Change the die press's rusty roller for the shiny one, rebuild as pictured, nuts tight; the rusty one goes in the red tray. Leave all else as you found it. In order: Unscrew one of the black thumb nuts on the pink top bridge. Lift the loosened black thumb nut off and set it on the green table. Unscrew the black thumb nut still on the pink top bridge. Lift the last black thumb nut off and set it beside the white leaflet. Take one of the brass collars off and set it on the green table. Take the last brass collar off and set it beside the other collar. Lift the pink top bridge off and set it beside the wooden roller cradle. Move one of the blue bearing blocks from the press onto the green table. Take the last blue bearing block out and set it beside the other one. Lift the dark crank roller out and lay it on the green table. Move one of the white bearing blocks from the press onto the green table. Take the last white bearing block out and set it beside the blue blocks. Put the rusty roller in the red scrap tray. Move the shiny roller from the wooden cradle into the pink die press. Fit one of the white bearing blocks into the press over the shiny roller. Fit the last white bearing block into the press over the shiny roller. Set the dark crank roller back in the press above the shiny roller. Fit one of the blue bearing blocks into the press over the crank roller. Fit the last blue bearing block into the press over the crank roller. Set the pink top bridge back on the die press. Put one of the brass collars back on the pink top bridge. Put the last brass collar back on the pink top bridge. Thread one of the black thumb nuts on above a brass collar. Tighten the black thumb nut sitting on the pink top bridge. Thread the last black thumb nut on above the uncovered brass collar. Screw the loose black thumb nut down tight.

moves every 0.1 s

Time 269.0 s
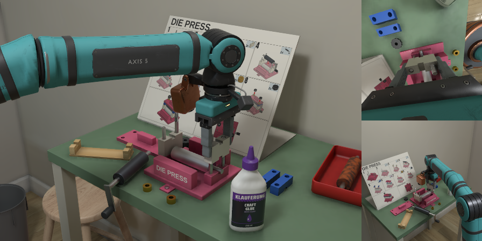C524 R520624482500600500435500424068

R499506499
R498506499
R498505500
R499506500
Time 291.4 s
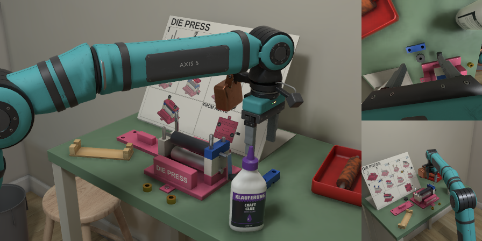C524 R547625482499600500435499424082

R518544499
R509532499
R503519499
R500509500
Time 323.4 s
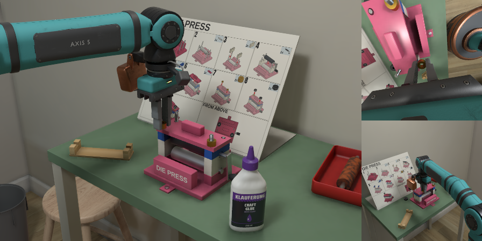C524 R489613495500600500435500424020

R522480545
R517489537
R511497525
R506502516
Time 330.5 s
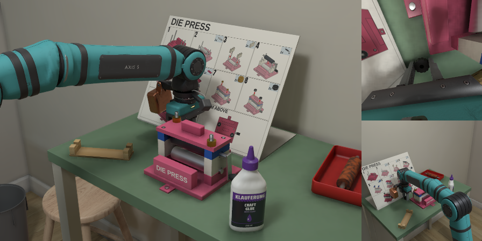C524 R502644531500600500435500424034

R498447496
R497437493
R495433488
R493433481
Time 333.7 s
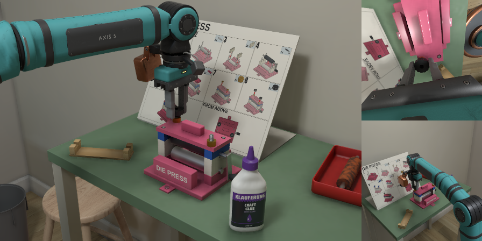C524 R496614510500600500435500424034

R499500499500544500500
R498500499500562500500
R498500499500569500500
R498500499500571500500
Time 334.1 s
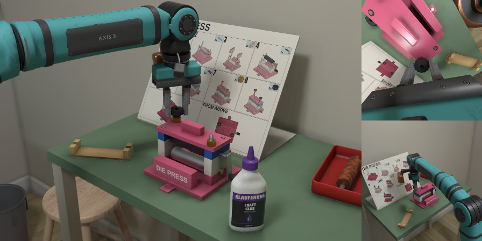C524 R496614510500600500403500477034

R498500499500572500500
R498500499500572500500
R498500500500572500500
R499500500500572500500
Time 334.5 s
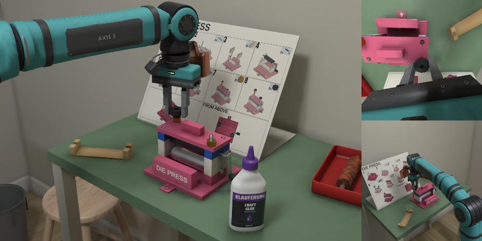C524 R496614510500600500415500553034

R499500500500572500500
R499500500500572500500
R499500500500572500500
R499500500500572500500
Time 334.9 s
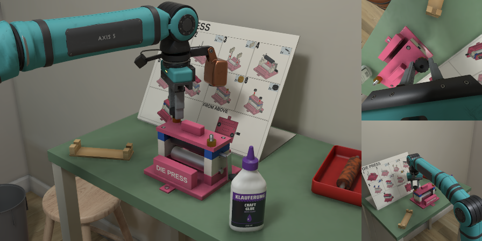C524 R496614510500600500478500598034

R499500500500572500500
R499500500500572500500
R499500500500571500500
R499500500500571500500
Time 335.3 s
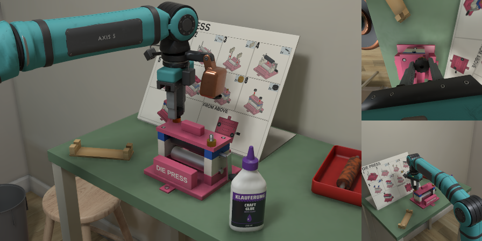C524 R496614510500600500553500585034

R499500500500571500500
R499500500500572500500
R499500500500572500500
R499500500500572500500
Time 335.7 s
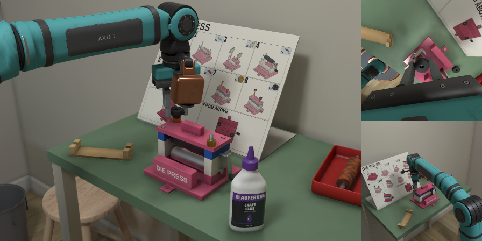C524 R496614510500600500598500522034

R499500499500572500500
R499500499500572500500
R499500499500568500500
R499500499500550500500
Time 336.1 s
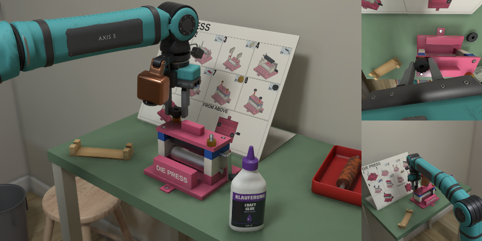C524 R496614510500600500585500448034

hold
hold
hold
hold
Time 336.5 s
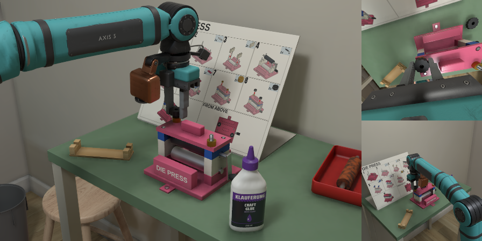C524 R496614510500600500576500435034

hold
R499498499
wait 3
R499499499500500500510
hold
hold
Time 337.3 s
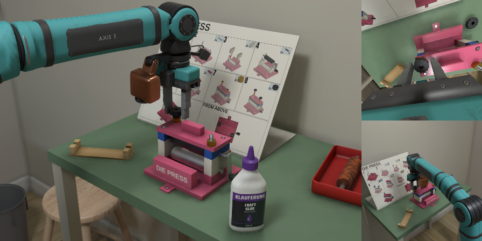C524 R497614510500600500576500435044

R498498500
R498498500500491500500
R498499500500470500500
R499500500500448500500
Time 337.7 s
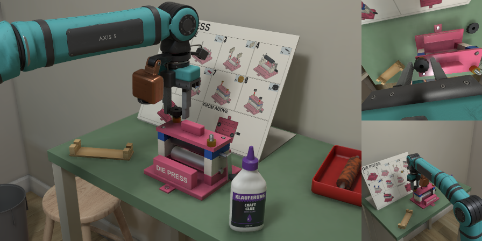C524 R496614510500600500585500448044

R499500500500433500500
R499499499500427500500
R498498499501425500500
R498498499501424500500
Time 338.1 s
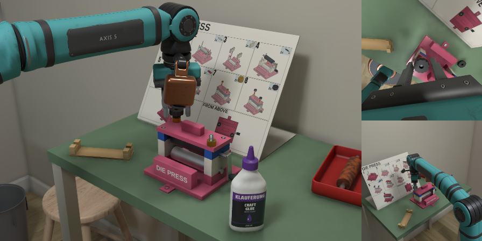C524 R497615510499600500597501524044

R498498500501424499500
R499499500500424499500
R499499500500424499500
R499499499500424500500
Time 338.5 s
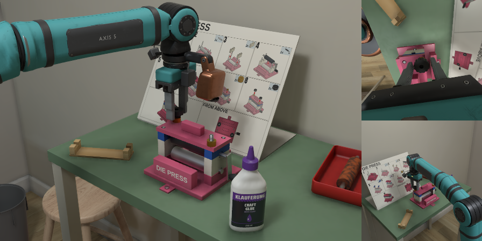C524 R497615510500600500547500588044

R499499499500424500500
R498498499500424500500
R498498499501424500500
R498498500501424500500
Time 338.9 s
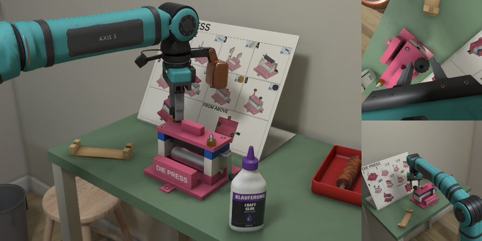C524 R496614510500600500466500594044

R499499499501424500500
R499499500500425500500
R499499499500425500500
R498498499500424500500
